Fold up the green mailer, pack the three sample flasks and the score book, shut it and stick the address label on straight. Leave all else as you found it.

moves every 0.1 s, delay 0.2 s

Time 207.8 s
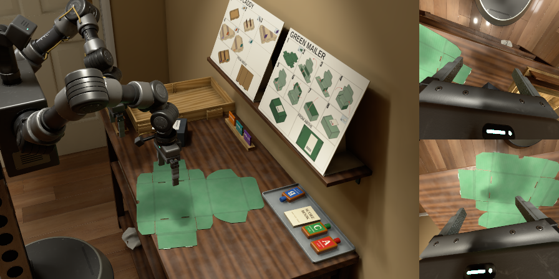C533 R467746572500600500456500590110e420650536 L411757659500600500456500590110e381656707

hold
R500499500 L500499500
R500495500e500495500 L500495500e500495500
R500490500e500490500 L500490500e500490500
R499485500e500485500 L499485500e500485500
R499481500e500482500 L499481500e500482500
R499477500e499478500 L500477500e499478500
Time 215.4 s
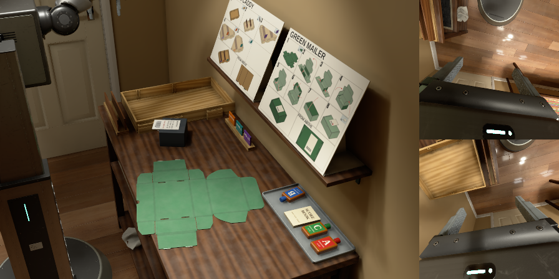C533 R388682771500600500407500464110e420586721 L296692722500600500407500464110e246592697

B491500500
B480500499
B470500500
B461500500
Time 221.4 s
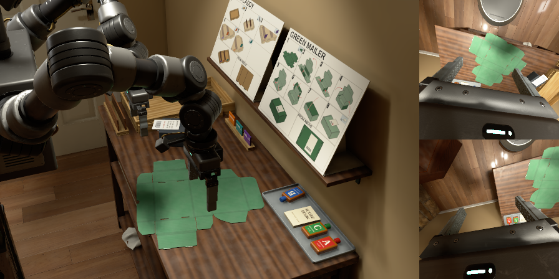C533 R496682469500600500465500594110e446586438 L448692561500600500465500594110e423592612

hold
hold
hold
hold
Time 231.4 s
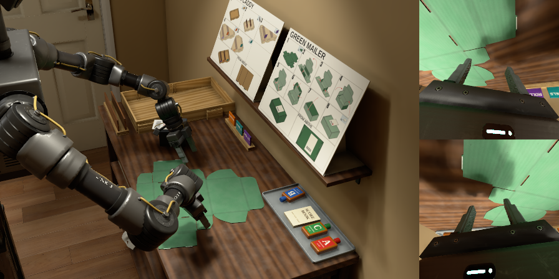C533 R493784556534591525440500580048e464712474 L482784648539591483539500592061e398699670

R499500499500500500466 L500499500500500500460
L500499500500500500468
hold
hold
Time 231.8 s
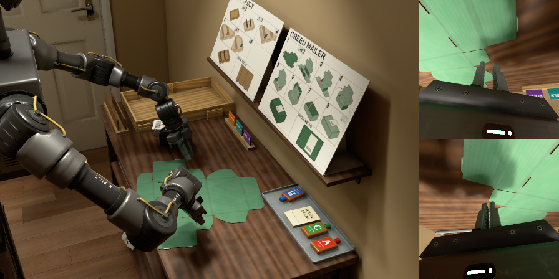C533 R493784556534590525440501580000e464712474 L482784648539591483539500592000e398699670

L500500500
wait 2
R500514500 L500514500
R501528500e496505503 L501528500
R500531500 L500531500
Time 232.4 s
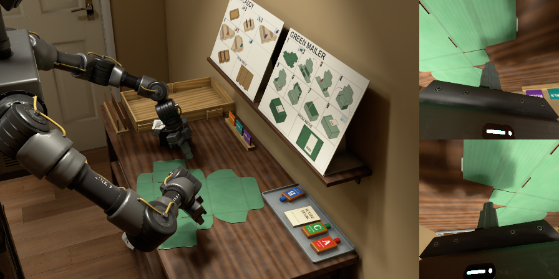C533 R493785556534590525440501580000e463712474 L482784648539591483539500592000e398699669

R501522501 L500523499
R496512503 L497512497
R493504504 L494504494
R492501504501499500500 L491500495501499499500
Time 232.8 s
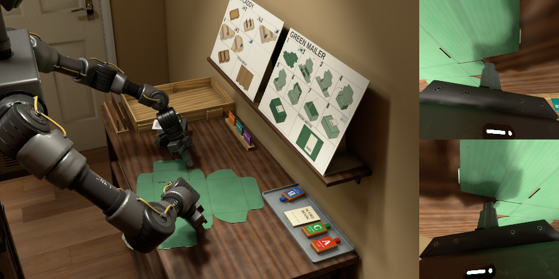C533 R494796556534591525440501580000e462715476 L482796648539591483539501592000e400704664

R493501502501498500500 L489500496500498499500
R493501500500496501500 L486500497500497500500e486501511
R491501500500495501500 L481500496499496500500e483501512
R489501499500495501500 L475500494499495500500
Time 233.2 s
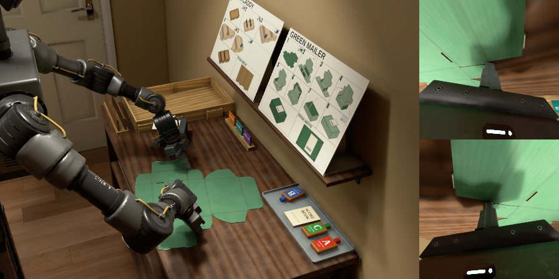C533 R491796557535590526439501579000e461715475 L478796646540590485537500593000e395705667

R486501499500494501500 L469500493500494500500
R484501499500492501500 L465500493500493501500
R483501499500492501500 L463500492499493501500
R485501499500492500500 L466500492499493500500
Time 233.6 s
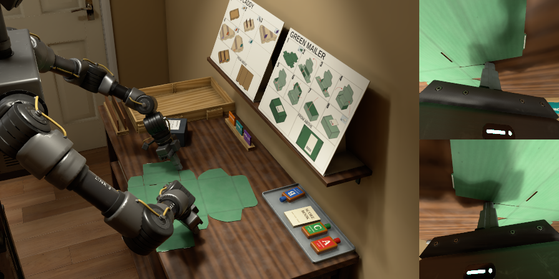C533 R488796557532590528433501574000e461715473 L468796644541591488530499595000e384707673

R487501500500493501500 L468500493500493500500
R488501500500494501500 L473500494500494500500
R489501500500495501500 L478500495499496500500
R492501500500496500500 L483500496499497500500
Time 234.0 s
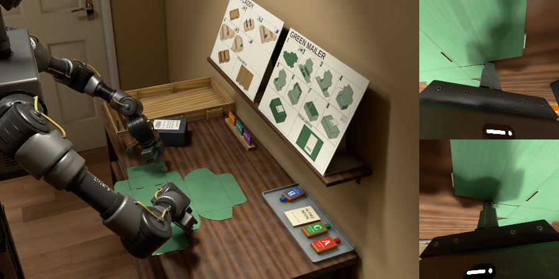C533 R483796556529591531426501567000e461715471 L454796641541591492520499598000e372709676

R494501500500497501500 L488500497500498500500
R497501500500498501500 L493500498
L498500499500499500500
hold
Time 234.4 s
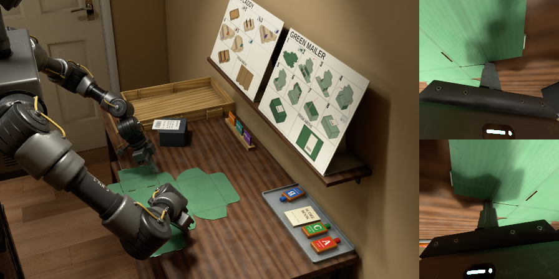C533 R480796557527590533422500563000e460715470 L447796640542591494516500599000e368709677

hold
hold
R503493499 L501493502
R505486498501500500540 L502486501500501499540e502492507
R505483498504500503540e507490490 L501484485499503497540
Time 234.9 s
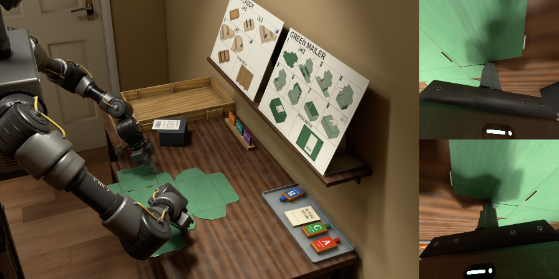C533 R479795556526591533422500562000e461714470 L447795640542591494515500599000e368709678

R501486498507499507540 L498488464498505495540
R500485499510498509540 L496492451498506493540
R499485498512498510540 L496495447498506491540
R499484498513498510540 L496498446497507491540
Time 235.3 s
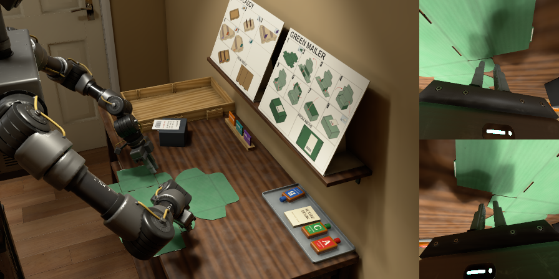C533 R481789556519589541421489561039e463711465 L447790629547588489521501598042e367710677

R499484499513497510540 L496498447497507491533
R500483499513497510540 L496498446497507491500e497519482
R500484498512498510527 L495498448497506491500
R500484498512498510500 L495497447497507491500
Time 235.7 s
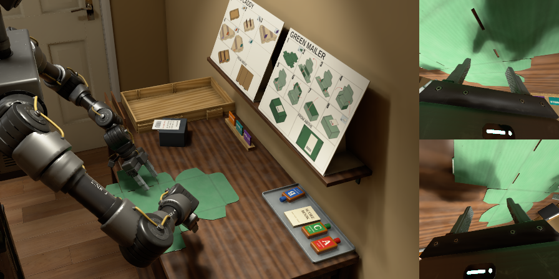C533 R480783555507583555422470555090e462708457 L445789609555582482529501596090e365718670

R499483498513497510500 L495498448497507491500
R500482498513497510500 L496503454498506492500
R500483498512498511500 L497509465499504494500
R500483498512498511500 L498516479499502497500e501511483
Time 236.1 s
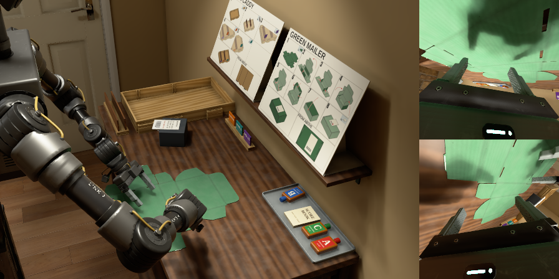C533 R480776554494572569426450546110e461706451 L444788588562574473539501592090e364726660

R500484498512498510500 L499519492499501498500
R499488500513498510500 L499514499501500496500
R498494501513497510500 L499505500503500493500
R497500502512497510500 L499502500504500490500
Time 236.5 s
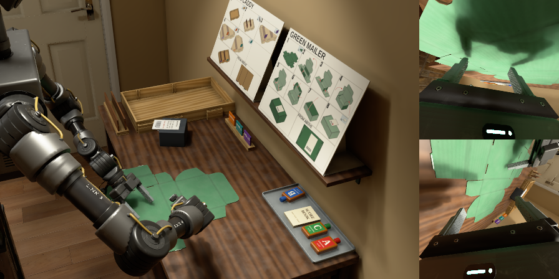C533 R480769554481555581435431532110e461706449 L443794580566569471541499591090e363730654

R498503503512498510500 L499501500505500488500
R498505504512498510500 L499501500506500487500
R498505504512498510500 L499501501506500487500
R499504503510498508500 L499501501506500487500
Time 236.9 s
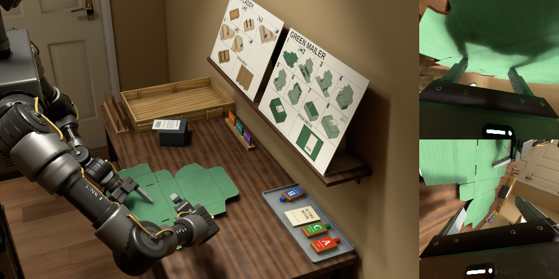C533 R479769554472539588444419518110e460710454 L443794580575561474541489591090e358733650

R499504502507499506500 L499501501506499487500
L500501500505499489500
R500501500501500501500 L500501500504499492500
R500500500
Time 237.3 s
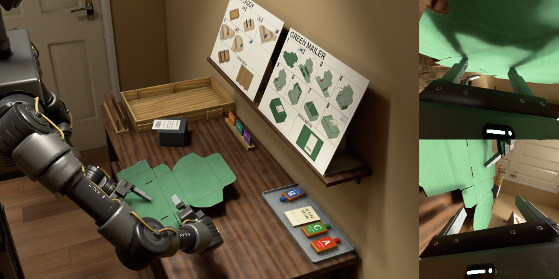C533 R479771556466525591452412506110e460712460 L442794580585547478537475589090e354736645

L500501501501500498500
hold
hold
hold
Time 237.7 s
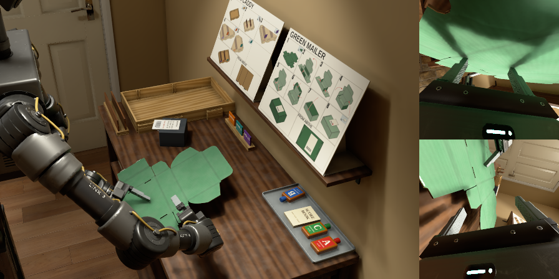C533 R478771556466524591453412506110e460712460 L442794580588542479535470589090e354737643

R496502514
R492504528501500501500
R488505539502500501500
R487506541502500501500
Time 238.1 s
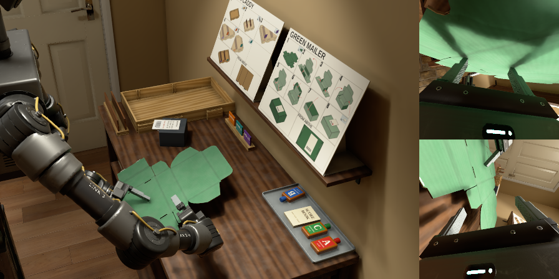C533 R477771561466524591453412505110e460714464 L442794580588542479535470589090e354737643

R488506538
R491504530501500500500 L501502501500500502500
R495500517 L502502501498500507500e508496507
R499498507 L503503501496500513500
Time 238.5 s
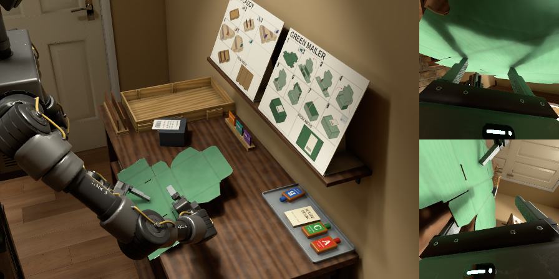C533 R473773575466521591454411503110e458718475 L442794580588542479535471589090e354737643

R504500501 L503503502495500517500
R505502501 L502504502494500518500
R504503502 L502505502493500518500
R502502501 L502507502493500518500
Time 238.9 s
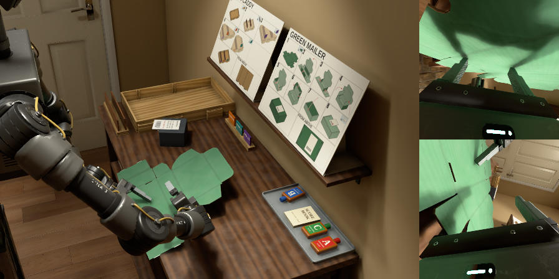C533 R472774577466521592454411503110e458718477 L442794580580556476539482590090e358733649

R498498500 L501509502494500516500
R493494498 L501511502495501514500
R483488494e492504472 L500512502496501510500
R472485490e487505463 Le509496504
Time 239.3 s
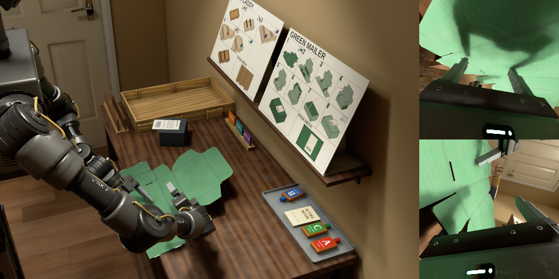C533 R472774578466521592453412503110e458718476 L443793580567568472540497591089e363730654

R464489487e482507463
R463497487e480508470
R465507488e481509478
R471512490e484508486
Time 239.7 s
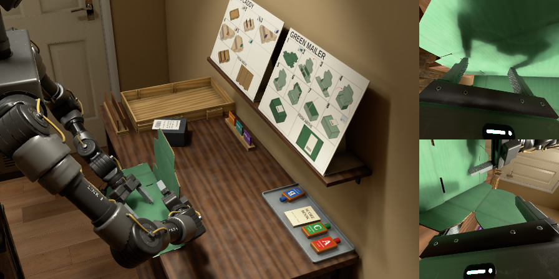C533 R462770573467521592453412503110e452721463 L443794580564571471541500591089e365729655

R479511493e489506494
R490507497e496502499
R508499502e507496506
R524493504e516492511
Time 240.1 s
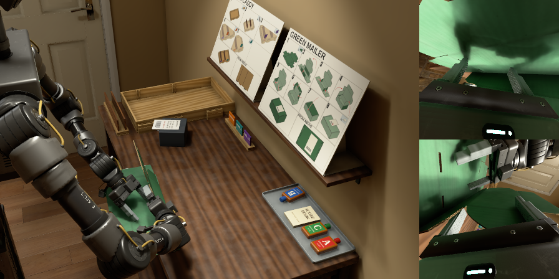C533 R454772571468521592451413502110e448723459 L442794580563572471541501591089e365729655

R538498501e521488517
R543507494498500502500e521487517
R533515481496502500500e512489503
R515517473493504499500 L502506501
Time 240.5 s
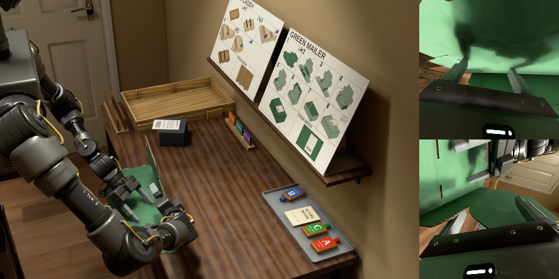C533 R464771571466521592453412503110e455719465 L442794580563571471541501591089e365729655

R491507479
R474494493
R467489510
R470492521
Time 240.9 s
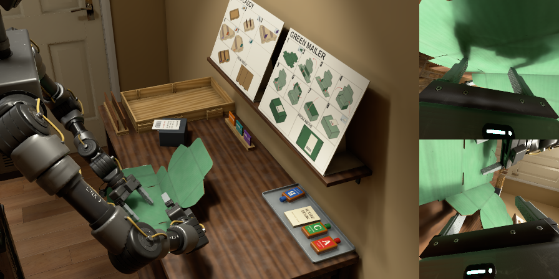C533 R465774563470527591452413510110e452718457 L443795580563572471541501591090e365729655

R477498532500500500500
R486506535
R496512533
R503513528
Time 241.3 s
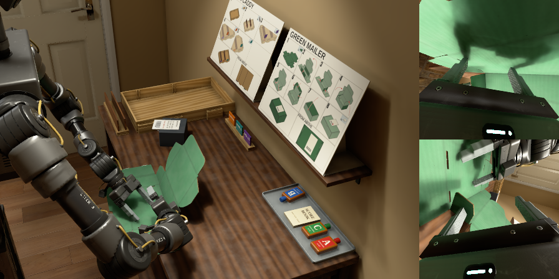C533 R456772572471528591452413511110e448723461 L443795580564572471541501591089e365729655

R505508517
hold
hold
R501501500
